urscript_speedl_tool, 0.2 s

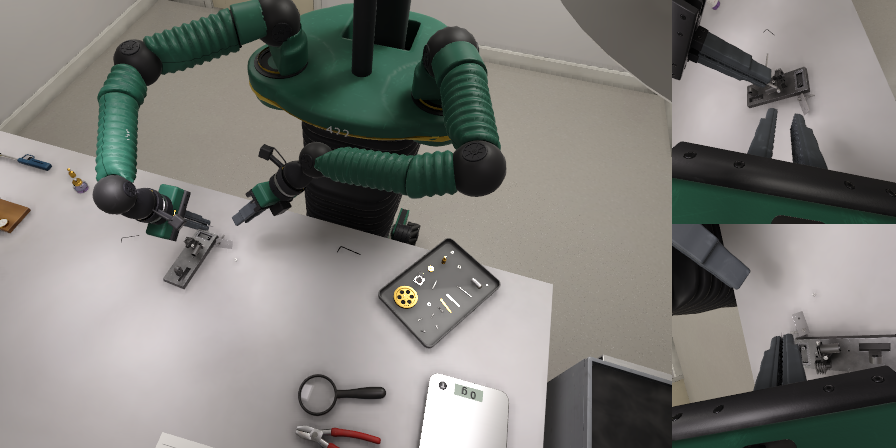R -320 855 578, 33 88 35, -25 43 -87, 2. L -221 836 583, -69 72 -4, 53 55 64, 20. Base. Camera 985, 0 83 56, 100 0 0

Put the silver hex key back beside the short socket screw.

speedl(in_tool([0.089, -0.050, 0.010, 0.63, 0.61, 1.07]), a=5) # right
rq_move(255) # right
speedl(in_tool([0.083, 0.030, -0.033, 0.48, 0.02, 0.74]), a=5) # left
rq_move(209) # left
set_base([0.000, 0.000, 0.00])
